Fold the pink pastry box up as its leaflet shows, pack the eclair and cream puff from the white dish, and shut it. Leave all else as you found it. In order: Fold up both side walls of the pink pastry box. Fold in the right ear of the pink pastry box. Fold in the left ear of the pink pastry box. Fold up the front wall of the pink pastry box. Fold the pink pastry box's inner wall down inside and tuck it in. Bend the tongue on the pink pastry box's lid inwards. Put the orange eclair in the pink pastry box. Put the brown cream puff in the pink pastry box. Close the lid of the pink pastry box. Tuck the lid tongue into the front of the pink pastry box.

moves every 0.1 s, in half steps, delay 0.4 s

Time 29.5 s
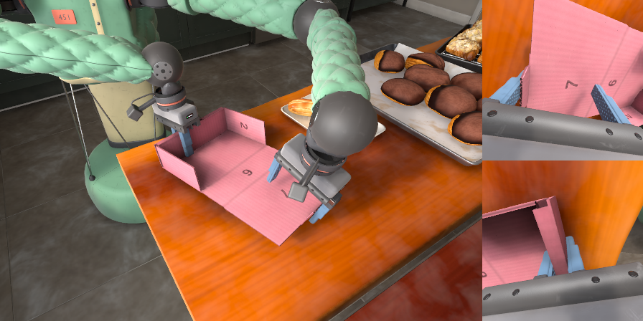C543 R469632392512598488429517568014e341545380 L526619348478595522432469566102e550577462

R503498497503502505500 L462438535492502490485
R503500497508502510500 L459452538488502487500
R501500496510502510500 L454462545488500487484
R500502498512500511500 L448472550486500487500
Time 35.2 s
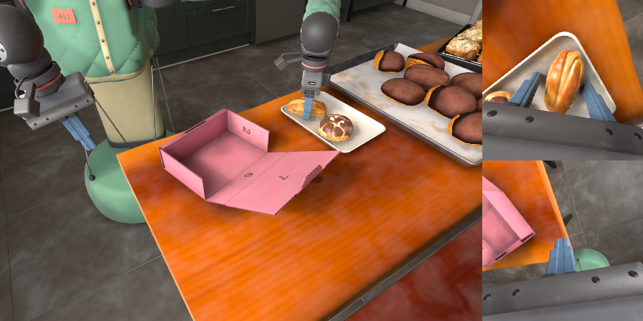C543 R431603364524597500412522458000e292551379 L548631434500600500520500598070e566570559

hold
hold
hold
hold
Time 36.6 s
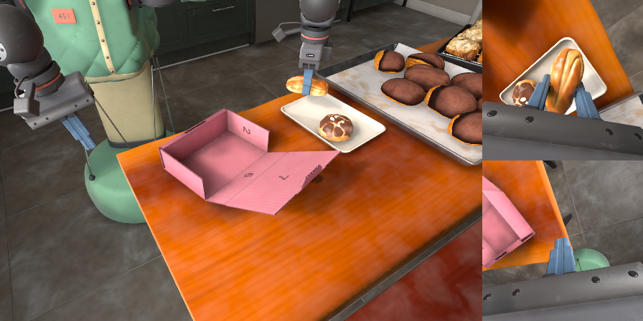C543 R431603364524597500412522459000e292550379 L540610427500600500532500595038e568570552

L422496436500516500500
L418500433500516500500
L422500434498514502500
L424498437498514502500
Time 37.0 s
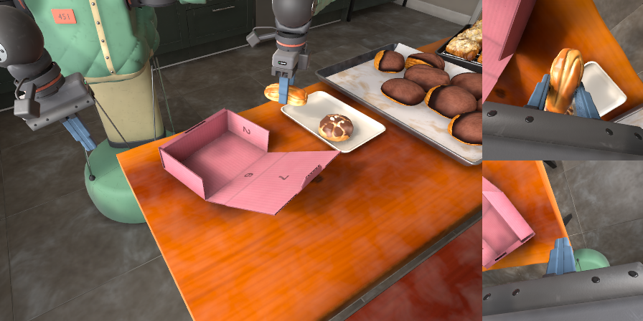C543 R431603364524597500412522458000e292550379 L526610415501600500541499591038e569570532

L422498436500516500500e482502394
L422498436500516500500e477496395
L422498434500516500500
L424498437498514500500
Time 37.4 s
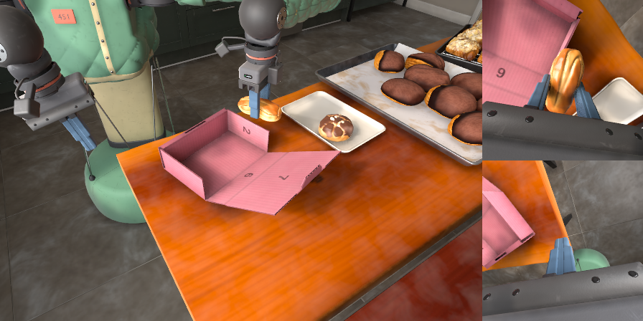C543 R431603364524597500412522458000e292550379 L509610400500600500551500586038e568570511

L422498436498514500500
L429498440500514500500
L446498456500510500500
L465496474498506500500
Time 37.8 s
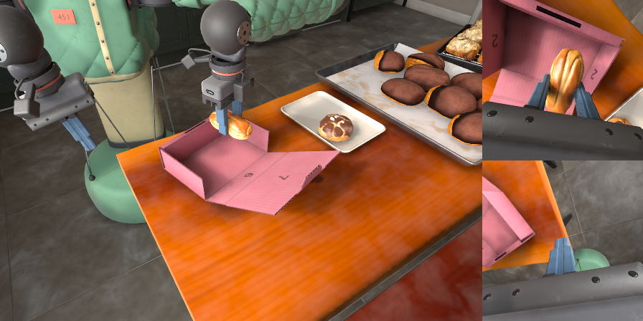C543 R431603364524597500412522458000e292550379 L492611385501600500561499579038e562570489

L486496491
hold
hold
L498496502
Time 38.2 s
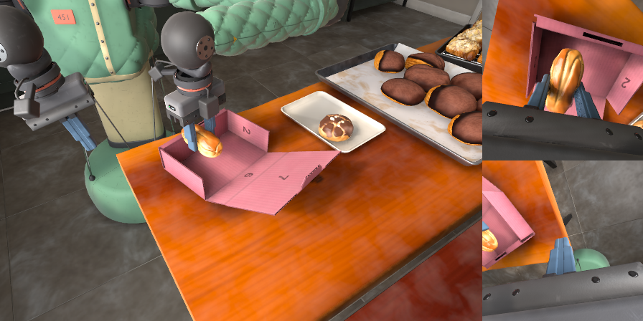C543 R431603364524597500412522458000e292550379 L481611375501600500567499574038e557570475

L498500502e497500493
L495520503500502500500e498508491
L493546503e497516493
L496572501
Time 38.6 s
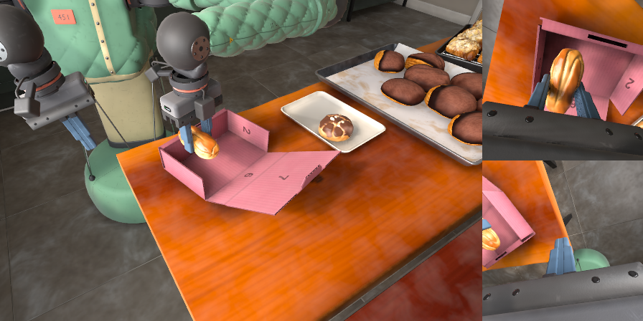C543 R431603364524597500412522458000e292550379 L480611375501600500567500574038e556570474

L498578500
L499562504
L499534504500500500518
L498512502
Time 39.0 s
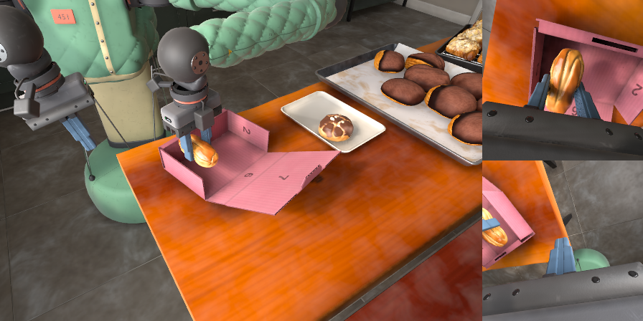C543 R431603364524597500412522459000e292550379 L480621375501600500568500573038e556573475

hold
hold
hold
hold
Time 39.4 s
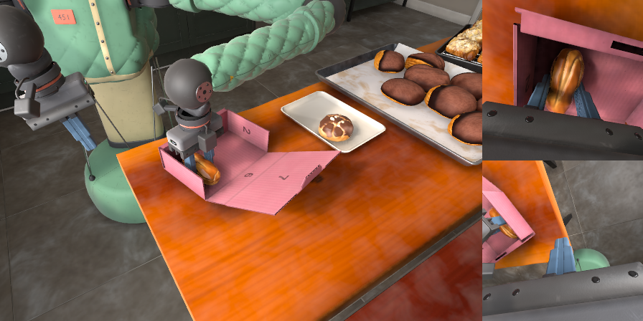C543 R431603364524597500412522458000e292550379 L480631375500600500568500573046e557577475

L498470502
L498442502
L498416502e496472489
L503406505500498500506e497468493
L530418515500488500500e507474516
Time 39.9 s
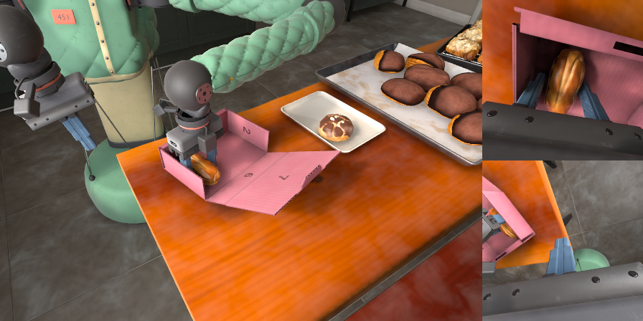C543 R431603364524597500412522458000e292550379 L480629375500600500568500574056e557576475

L562444527500478500506
L584474538500472500500
L594490540500470500507
L594502540500468500500
